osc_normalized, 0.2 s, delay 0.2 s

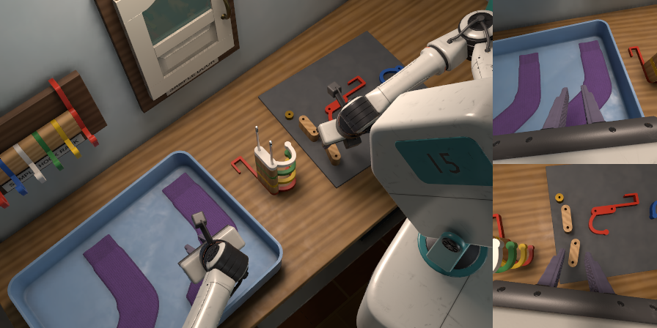R 418 -280 96, 28 -20 -94, -58 -81 0, 42. L 518 148 147, 55 -15 -82, -26 -97 0, 27. Base. Camera 98 384 1331, 33 -34 -88, -81 -59 -8

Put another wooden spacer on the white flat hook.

[0.005, -0.002, -0.133, 0.000, 0.000, 0.000, 0.34, 0.000, 0.000, 0.000, 0.000, 0.000, 0.000, 0.58, 0.000, 0.000, 0.000]
